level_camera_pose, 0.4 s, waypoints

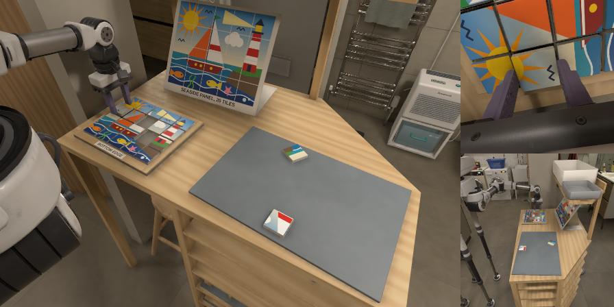R -344 501 738, 0 100 0, -53 0 -85, 47. Base. Camera 539, 0 69 72, 100 1 0
R414625435500600500447500415047 B500500500

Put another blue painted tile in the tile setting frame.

R414627435500600500447500415057
